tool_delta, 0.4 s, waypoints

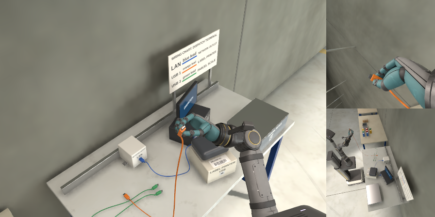R 27 503 516, -66 -31 -69, -63 -27 73, 6, tips 14 29 104, 17 47 106, 4 48 105. Base. Camera 1219, -3 64 77, 100 4 0

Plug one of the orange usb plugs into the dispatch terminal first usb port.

R511504504500500500494t502514495i499490496m500496498 B500500500
